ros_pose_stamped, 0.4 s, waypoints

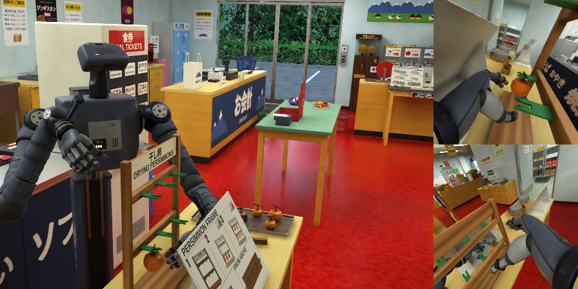R 482 -132 381, 44 65 -62, 86 -51 8, 96, tips 15 -12 123, 21 106 124, 4 106 125, -13 107 122, -28 104 102. L 657 18 111, -12 -82 -56, -94 28 -21, 69, tips 15 -5 124, 24 -89 126, 6 -89 125, -10 -40 65, -21 -39 59. Base. Camera 1726 -491 771, -82 50 -25, 51 86 3
right_pose: {position: {x: 0.4825, y: -0.1321, z: 0.3815}, orientation: {x: -0.773, y: -0.460, z: -0.396, w: 0.183}}
right_gripper: {position: 0.0960}
right_thumb: {thumb_x: 0.0150, thumb_y: -0.0120, thumb_z: 0.1231}
right_index: {index_x: 0.0211, index_y: 0.1057, index_z: 0.1242}
right_middle: {middle_x: 0.0040, middle_y: 0.1063, middle_z: 0.1253}
right_ring: {ring_x: -0.0125, ring_y: 0.1067, ring_z: 0.1216}
right_little: {little_x: -0.0282, little_y: 0.1044, little_z: 0.1022}
left_pose: {position: {x: 0.6570, y: 0.0178, z: 0.1112}, orientation: {x: 0.488, y: -0.738, z: 0.346, w: 0.313}}
left_gripper: {position: 0.0693}
left_thumb: {thumb_x: 0.0153, thumb_y: -0.0048, thumb_z: 0.1242}
left_index: {index_x: 0.0240, index_y: -0.0888, index_z: 0.1256}
left_middle: {middle_x: 0.0061, middle_y: -0.0892, middle_z: 0.1254}
left_ring: {ring_x: -0.0095, ring_y: -0.0402, ring_z: 0.0654}
left_little: {little_x: -0.0212, little_y: -0.0391, little_z: 0.0592}
base: {forward: 0.0000, left: 0.0000, turn_left: 0.000}

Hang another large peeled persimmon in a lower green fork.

right_pose: {position: {x: 0.4819, y: -0.1317, z: 0.3819}, orientation: {x: -0.774, y: -0.460, z: -0.396, w: 0.182}}
left_pose: {position: {x: 0.5578, y: 0.1505, z: 0.1018}, orientation: {x: 0.541, y: -0.703, z: 0.350, w: 0.299}}
left_gripper: {position: 0.0706}
left_thumb: {thumb_x: 0.0154, thumb_y: -0.0044, thumb_z: 0.1243}
left_index: {index_x: 0.0240, index_y: -0.0895, index_z: 0.1256}
left_middle: {middle_x: 0.0061, middle_y: -0.0904, middle_z: 0.1254}
left_ring: {ring_x: -0.0095, ring_y: -0.0402, ring_z: 0.0656}
left_little: {little_x: -0.0211, little_y: -0.0395, little_z: 0.0585}
